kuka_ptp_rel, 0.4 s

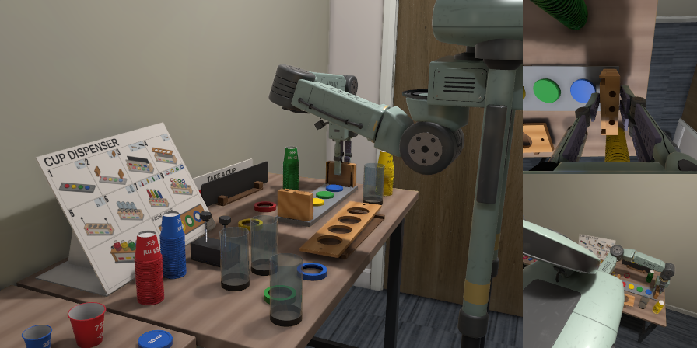R joints 5 106 96 94 74 83 -95, 557 -424 71, 0 0 -100, -4 -100 0, 33. Torso joints 618. Base. Camera 44 1181 507, 42 -87 -26, -90 -44 -1

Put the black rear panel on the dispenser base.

PTP_REL {A1 -0.11, A2 1.27, A3 -1.30, A4 -0.58, A5 -1.38, A6 1.36, A7 0.44}
GRIP(26.2)
